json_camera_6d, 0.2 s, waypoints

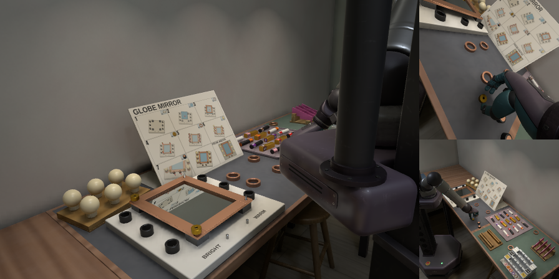R 314 73 1024, 5 95 31, -97 -2 23, 32, tips 15 23 124, 24 70 125, 7 70 125, -10 40 66, -21 39 60. Base. Camera 436, -6 -95 -31
{"arm": {"position": [0.314, 0.073, 1.024], "rotation": [-0.226, 0.311, -0.923, -0.973, -0.020, 0.231], "gripper": 0.032, "thumb": [0.015, 0.023, 0.124], "index": [0.024, 0.070, 0.125], "middle": [0.007, 0.070, 0.125], "ring": [-0.010, 0.040, 0.066], "little": [-0.021, 0.039, 0.060]}, "base": [0.000, 0.000, 0.000]}

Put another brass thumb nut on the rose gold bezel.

{"arm": {"position": [0.312, 0.092, 1.031], "rotation": [-0.226, 0.311, -0.923, -0.973, -0.021, 0.231], "gripper": 0.032, "thumb": [0.015, 0.024, 0.124], "index": [0.024, 0.071, 0.125], "middle": [0.007, 0.070, 0.125], "ring": [-0.010, 0.040, 0.065], "little": [-0.021, 0.039, 0.060]}, "base": [0.000, 0.001, 0.000]}
